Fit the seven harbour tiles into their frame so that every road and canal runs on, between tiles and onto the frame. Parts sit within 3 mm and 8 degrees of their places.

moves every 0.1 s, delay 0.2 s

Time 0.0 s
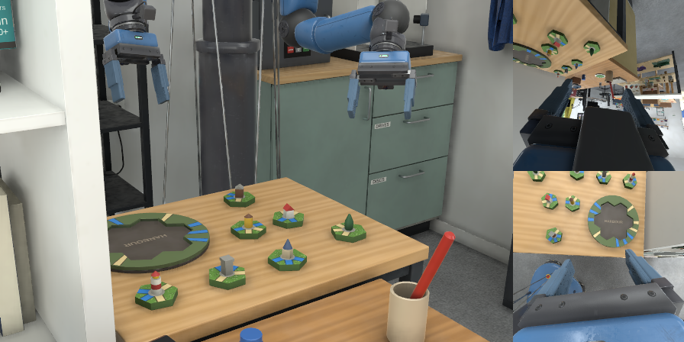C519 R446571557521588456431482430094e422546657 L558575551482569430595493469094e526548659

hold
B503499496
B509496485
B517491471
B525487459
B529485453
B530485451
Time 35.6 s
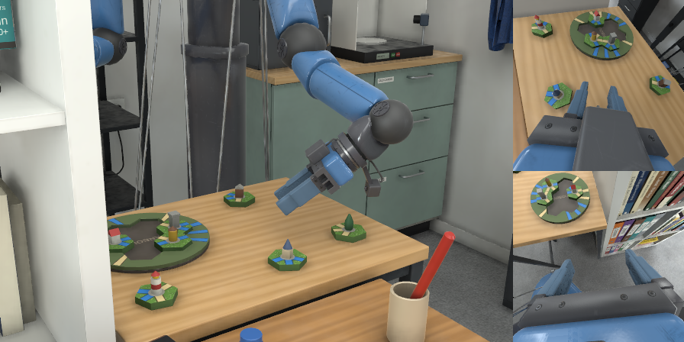C519 R395591561521578441413488452094e404561672 L516606516422562495494500600038e526548587

L542502508501495500500
L537501506500495500500
L528501505500496500500
L520501504500497500500
L511500502500498500500
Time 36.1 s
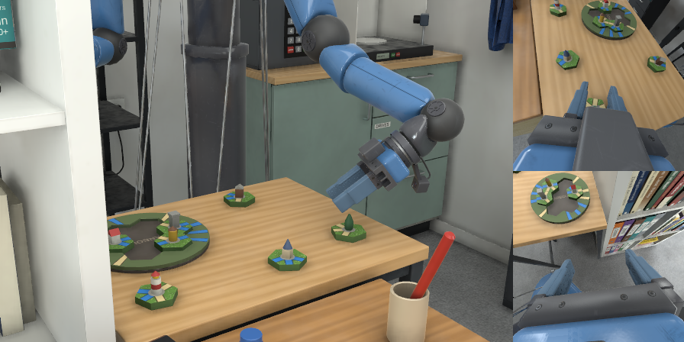C519 R395591561521578441413488452094e404561672 L539607520422561487484500599038e537544587

hold
hold
hold
hold
L499504500
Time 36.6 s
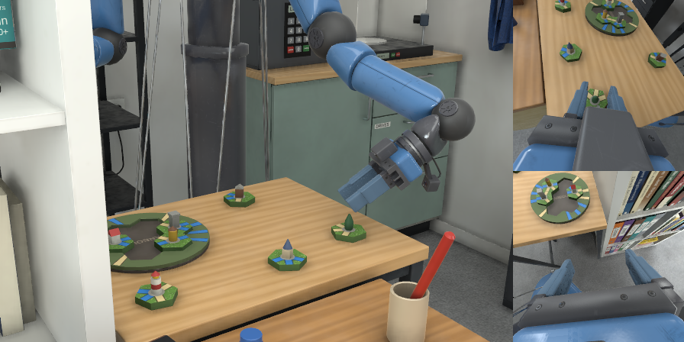C519 R395591561521578441413488452094e404561672 L540607521422561486482500598038e538543586

L499509500
L500513500
L501515500
L501515500
L501513500500500500462
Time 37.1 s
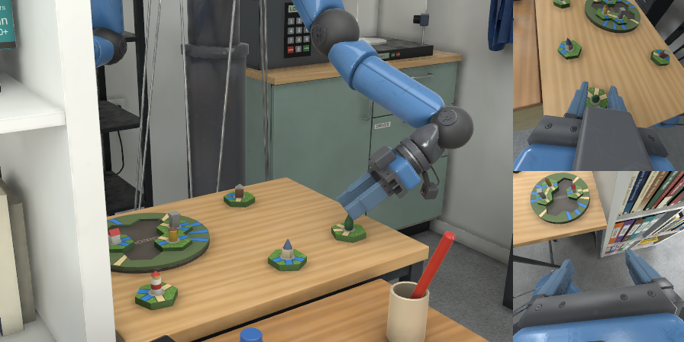C519 R395591561521578441413488452094e404561672 L540613521422561486483500598038e541540584

L500508500
L500504500
hold
hold
hold
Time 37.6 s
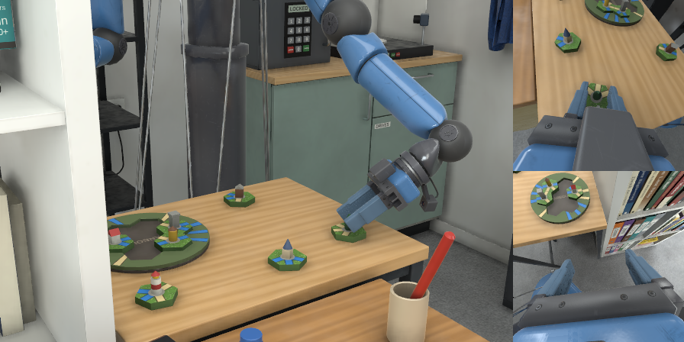C519 R395591561521578441413488452094e404561671 L540617521422561486483500598017e544535579

hold
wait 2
L497496499500496500500
L494493499500492500500
L489489500500490500500
L486483499500488500500
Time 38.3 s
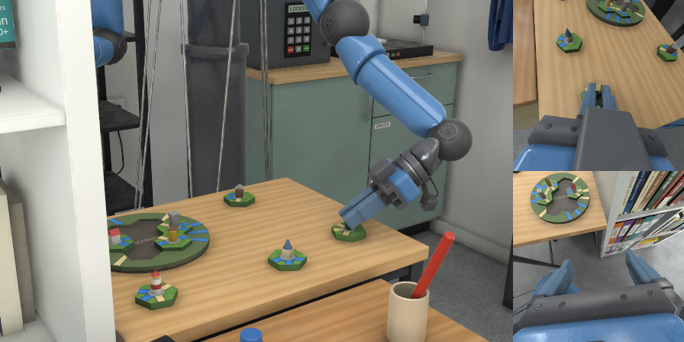C519 R395591561521578441413488452094e404561671 L539615520423561482477500597015e539542586

L484480499500487501500
L481476499500485501500
L478473498499483501500
L476472498499482501500
L476474499500481501500
